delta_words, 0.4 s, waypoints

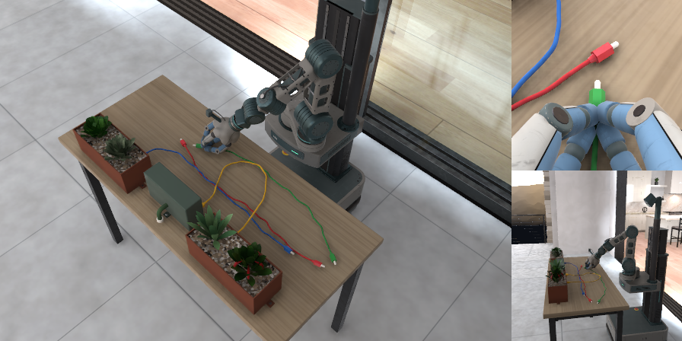R -190 1390 1232, -68 73 9, 60 48 63, 2, tips 0 -8 160, 12 0 160, 0 13 160, -15 0 159. Camera 1415, -1 78 62, 100 1 0

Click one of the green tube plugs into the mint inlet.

R up 23 close 2t500510496i488500495m500487495r508500496
